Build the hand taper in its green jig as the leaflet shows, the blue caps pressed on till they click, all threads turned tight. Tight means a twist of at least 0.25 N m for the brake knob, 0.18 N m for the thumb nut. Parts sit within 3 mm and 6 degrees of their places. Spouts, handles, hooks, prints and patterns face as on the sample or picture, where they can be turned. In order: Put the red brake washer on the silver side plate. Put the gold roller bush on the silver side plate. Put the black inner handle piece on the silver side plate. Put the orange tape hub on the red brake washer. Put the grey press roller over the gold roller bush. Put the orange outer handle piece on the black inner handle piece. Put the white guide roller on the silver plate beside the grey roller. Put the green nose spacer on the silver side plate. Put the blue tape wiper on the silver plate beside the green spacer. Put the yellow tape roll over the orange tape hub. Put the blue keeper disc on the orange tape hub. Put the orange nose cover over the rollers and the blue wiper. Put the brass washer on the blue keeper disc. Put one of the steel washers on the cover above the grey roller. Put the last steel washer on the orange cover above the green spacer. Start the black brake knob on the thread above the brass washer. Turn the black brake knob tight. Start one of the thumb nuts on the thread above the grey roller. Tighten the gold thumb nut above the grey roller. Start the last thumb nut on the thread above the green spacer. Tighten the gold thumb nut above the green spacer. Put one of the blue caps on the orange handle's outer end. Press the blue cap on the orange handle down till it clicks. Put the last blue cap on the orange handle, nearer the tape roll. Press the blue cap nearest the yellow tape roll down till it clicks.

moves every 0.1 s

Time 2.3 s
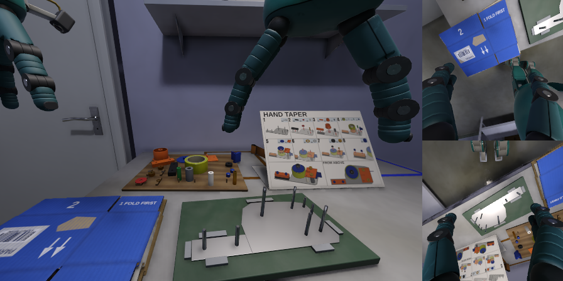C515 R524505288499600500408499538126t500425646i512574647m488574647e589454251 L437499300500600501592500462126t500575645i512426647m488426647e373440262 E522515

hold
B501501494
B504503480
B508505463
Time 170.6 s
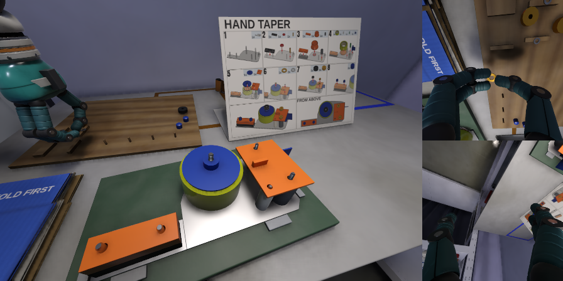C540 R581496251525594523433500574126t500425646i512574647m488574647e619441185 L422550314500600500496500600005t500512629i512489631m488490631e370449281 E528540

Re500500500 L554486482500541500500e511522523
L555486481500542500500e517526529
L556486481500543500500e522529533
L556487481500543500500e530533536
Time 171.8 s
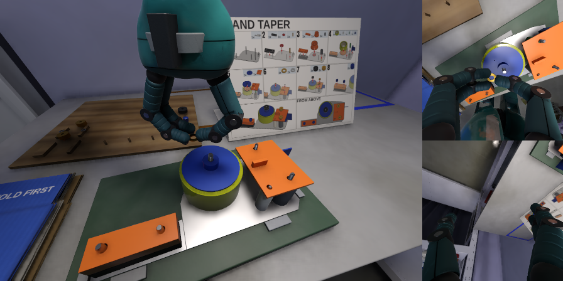C540 R581496251525594523433500574126t500425646i512574647m488574647e618441185 L495534289500600500596500470005t500512629i512489631m488490631e424477317 E528540

L520509493499515499500
L506511498500505500500
L500508500
hold
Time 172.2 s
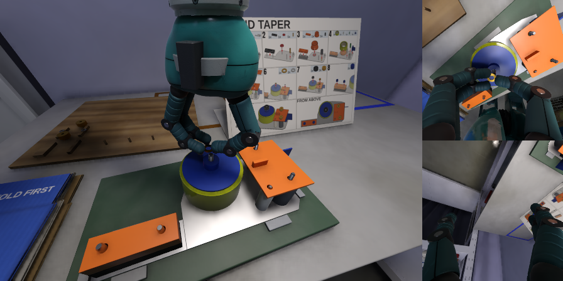C540 R581496251525594523433500574126t500425646i512574647m488574647e619441185 L499538288500600500592500462005t500512629i512489631m488490631e430480317 E528540

Lt500498499i500503498
hold
hold
hold
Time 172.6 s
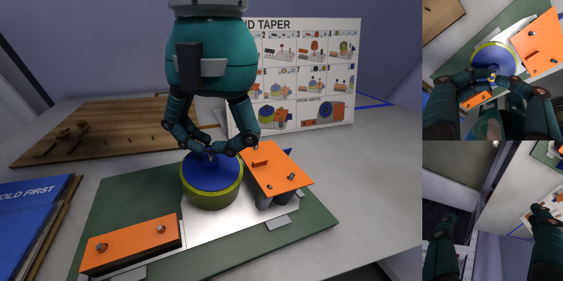C540 R581496251525594523433500574126t500425646i512574647m488574647e619441185 L499538288500600500593500462005t500512629i512490630m488490631e430480317 E528540

L500500501
hold
hold
hold
L501502500
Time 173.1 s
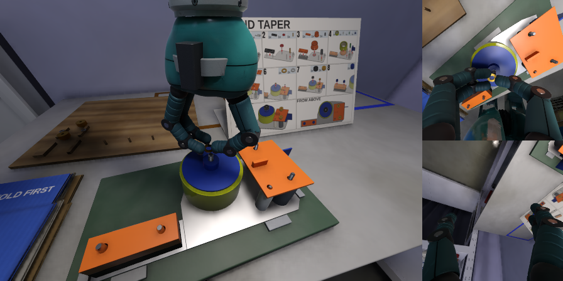C540 R581496251525594523433500574126t500425646i512574647m488574647e619441185 L499538288500600500593500462005t500512629i512490630m488490631e430480317 E528540

L502504500
L502505499
L502504499
hold
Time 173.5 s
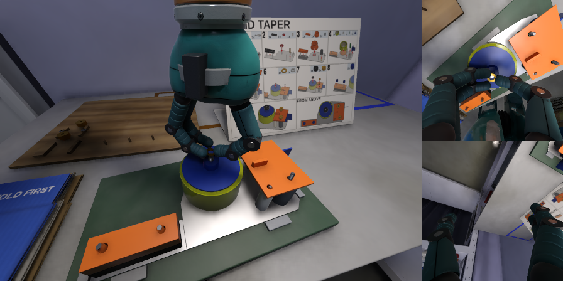C540 R581496251525594523433500574126t500425646i512574647m488574647e619441185 L500539288500600500593500462005t500512629i512490630m488490631e431481317 E528540

hold
hold
L500502500
L500504500
L500505500
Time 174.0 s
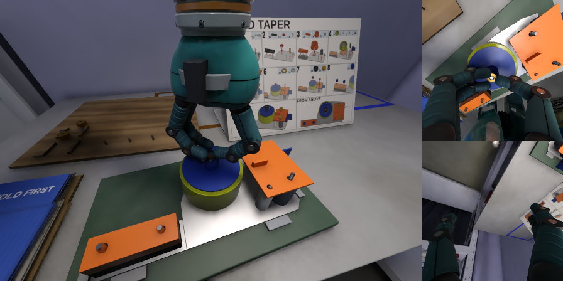C540 R581496251525594523433500574126t500425646i512574647m488574647e619441185 L500541288500600500593500462005t500512629i512490630m488490631e431482317 E528540

L500505500
L500505500
L500504500
hold
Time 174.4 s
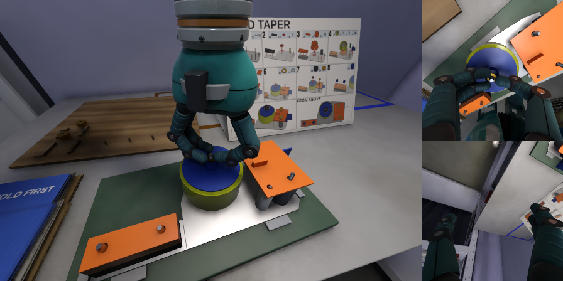C540 R581496251525594523433500574126t500425646i512574647m488574647e619441185 L500542288500600500593500462005t500512629i512490630m488490631e430483317 E528540

L500501500
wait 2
Lt500498499i500502499
Lt500499500i500501500m500501500
Lt500501500i500499500m500499500
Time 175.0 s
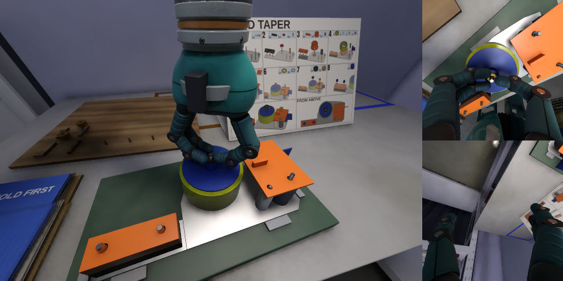C540 R581496251525594523433500574126t500425646i512574647m488574647e619441185 L500543288500600500593500462005t500512630i512490630m488490631e430483317 E528540

Lt500502500i500497500m500497500
Lt500504500i500496500m500496500
Li500496500m500496500
hold
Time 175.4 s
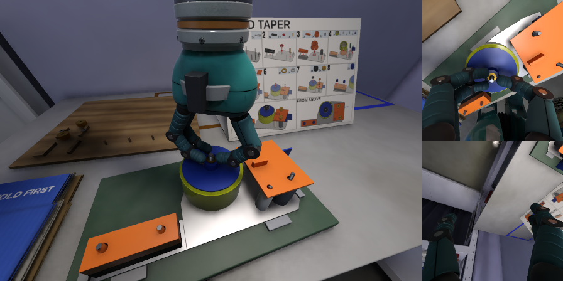C540 R581496251525594523433500574126t500425646i512574647m488574647e619441185 L500543288500600500593500462012t500516630i512486630m488486631e430483317 E528540

hold
L500499500
L500495500
L500491500
L500489500
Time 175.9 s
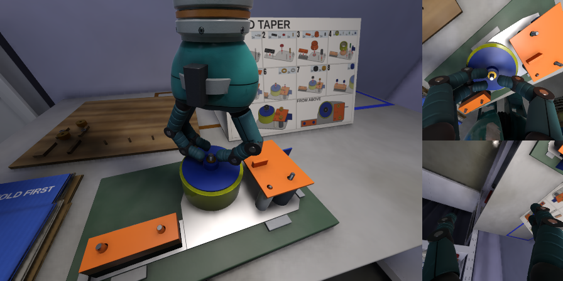C540 R581496251525594523433500574126t500425646i512574647m488574647e619441185 L500541288500600500593500462014t500516630i512485630m488485631e431482317 E528540

L500489500
L500493500
hold
hold
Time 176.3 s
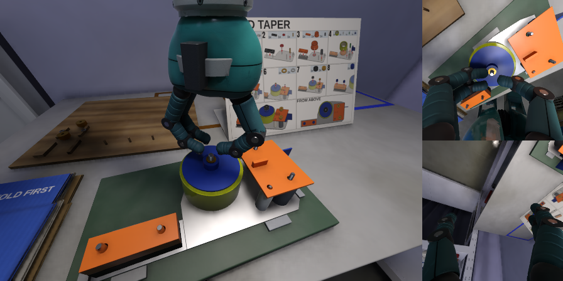C540 R581495251525594523433500574126t500425646i512574647m488574647e619441184 L500537288500600500593500462014t500516630i512485630m488485631e431480317 E528540

L500495500t500499500
L499489500t500497499i500502499m500502499
L495482502500501500500t500499500i500502500m500502500
L488478505500503500500t500498499m500502499
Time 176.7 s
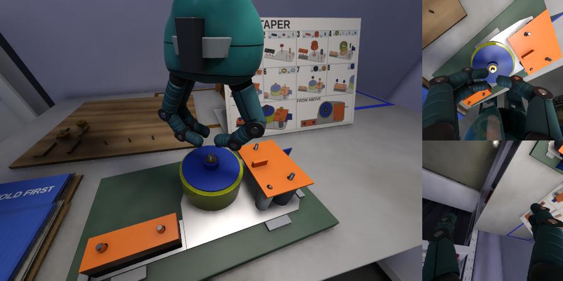C540 R581496251525594523433500574126t500425646i512574647m488574647e619441185 L499534288500600500593500462011t500514629i512486630m488486630e430478318 E528540

L472486511500508500500t500500501m500500501
L458498516500511500500
L450506520500513500500t500501500e439486485
L448509521500514500500e437483479
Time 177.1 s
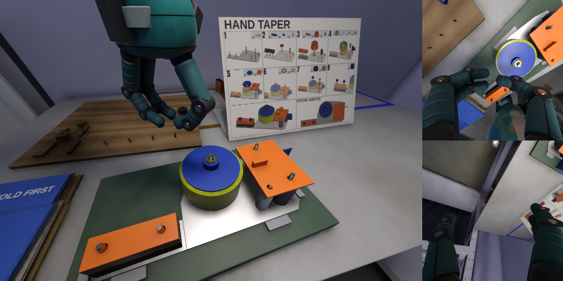C540 R581496251525594523433500574126t500425646i512574647m488574647e618441184 L486530294500600500587500451010t500514630i512487630m488486631e410472314 E528540

L447510521500515500500
L447510521500515500500
L447510521500515500500
L447510521500515500500
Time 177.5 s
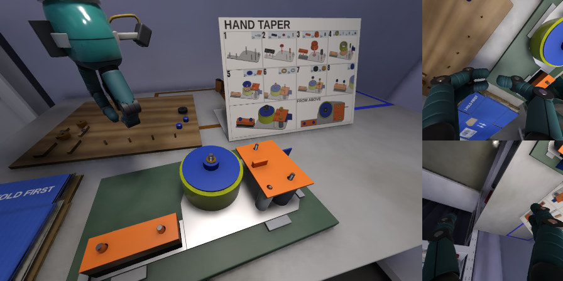C540 R581495251525594523433500574126t500425646i512574647m488574647e619441184 L462534303500600500574500433011t500515629i512487630m488486631e386462300 E528540

L446510522500515500500
L446510522500514500500
L447510522500515500500
L448510522500515500500
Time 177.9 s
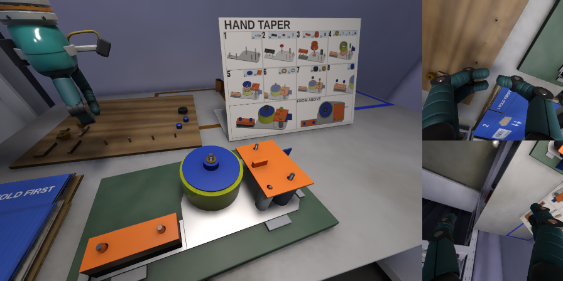C540 R581495251525594523433500574126t500425646i512574647m488574647e619441184 L435539314500600500555500417011t500515629i512487630m488486631e373450285 E528540

L447511522500515500500
L446511522501515500500
L446510522501515499500
L448510522500515499500
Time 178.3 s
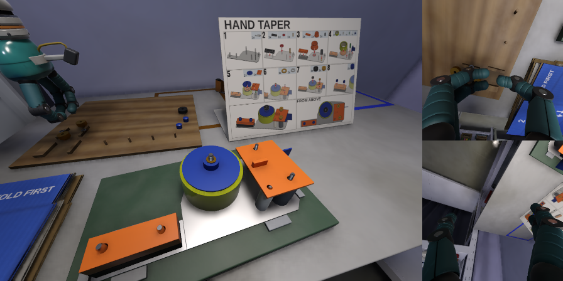C540 R581495251525594523433500574126t500425646i512574647m488574647e619441184 L412543323501600500536500407011t500515629i512487630m488486631e370443277 E528540

L450512521500514500500
L454514519501513501500
L466519514501510501500
L479523509501507500500
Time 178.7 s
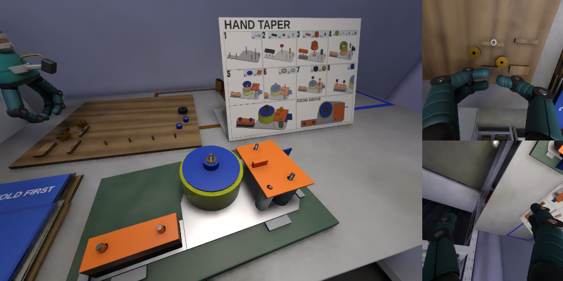C540 R581495251525594523433500574126t500425646i512574647m488574647e619441184 L393548330500600500520500402011t500515629i512487630m488486631e369444277 E528540

L490520504
L497514501
L500507500
hold
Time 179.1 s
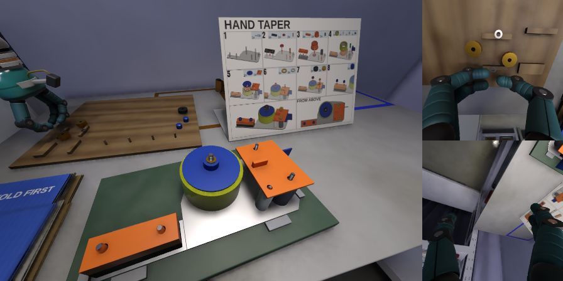C540 R581495251525594523433500574126t500425646i512574647m488574647e619441184 L390556332500600500515500401011t500515629i512487630m488486631e369448279 E528540

hold
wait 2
L501505499
L501509498499500500500
L501510499
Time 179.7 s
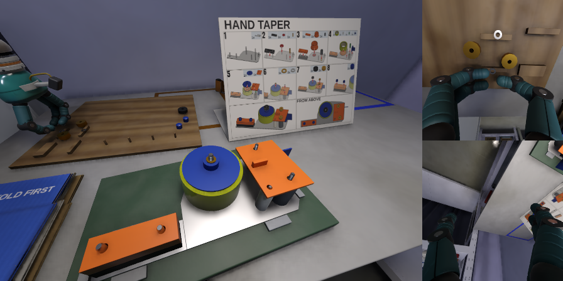C540 R581495251525594523433500574126t500425646i512574647m488574647e619441184 L390557331500600500515500401011t500515629i512487630m488486631e369449280 E528540

L500508500
L500506500
L500505500
hold
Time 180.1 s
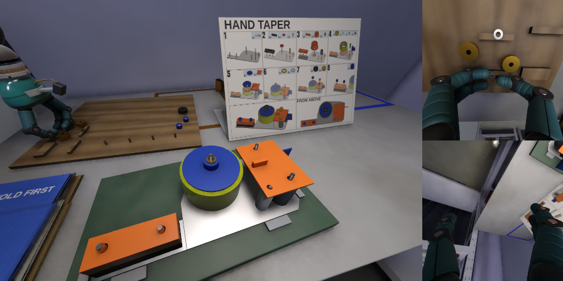C540 R581495251525594523433500574126t500425646i512574647m488574647e619441184 L390561331500600499515499401011t500515629i512487630m488486631e369451281 E528540

hold
L500501500
L500502500
Li500499501
Lt500500501
hold
hold
Lt500500501i500499502
L499501500
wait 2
Lt500496500i500503501m500505499
